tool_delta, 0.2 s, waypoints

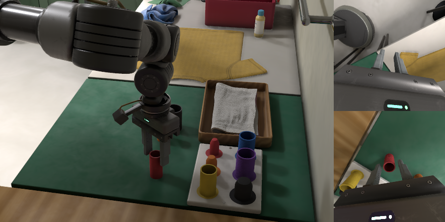R -30 654 858, 0 100 0, -68 0 74, 47. L -285 534 1482, 0 100 0, 79 0 61, 27. Camera 716, 0 53 85, 100 1 0

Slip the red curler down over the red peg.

R500501509499500500478 L500500500500500499500
